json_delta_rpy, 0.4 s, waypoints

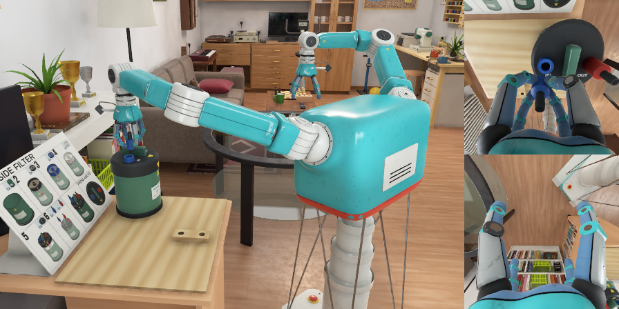R 428 -208 319, 0 0 -100, 0 100 0, 126, tips 0 -73 123, 72 0 123, 0 72 123, -72 0 123. L 474 565 270, 0 0 -100, 100 -2 0, 21, tips 0 15 122, 18 0 122, 0 -19 122, -16 0 122. Base. Camera -588 1041 685, 71 -59 -38, -64 -77 0

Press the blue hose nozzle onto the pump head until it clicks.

{"right": {"position": {"x": -0.5, "y": 0.3, "z": 0.4}, "middle": {"middle_x": 0.0, "middle_y": -0.1, "middle_z": 0.0}}, "left": {"position": {"x": 14.9, "y": 3.9, "z": -6.5}, "rotation": {"roll": 0.3, "pitch": -0.3, "yaw": 0.1}, "grip": 0.05, "thumb": {"thumb_x": 0.0, "thumb_y": -23.2, "thumb_z": -15.2}, "index": {"index_x": -33.2, "index_y": 0.0, "index_z": -23.1}, "middle": {"middle_x": 1.0, "middle_y": 33.1, "middle_z": -22.1}, "ring": {"ring_x": 31.2, "ring_y": 0.0, "ring_z": -23.3}}}
